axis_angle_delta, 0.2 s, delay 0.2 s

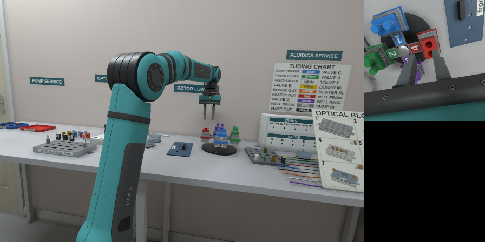R 602 -411 176, -1 -1 -100, 33 94 -2, 30. Base. Camera -320 -126 312, 97 -15 -17, -14 -99 5

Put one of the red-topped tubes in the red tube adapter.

position: 4.0 13.7 -0.8; rotation: 0.19 -0.17 -0.97 3.1
base: 0.0 0.0 0.0
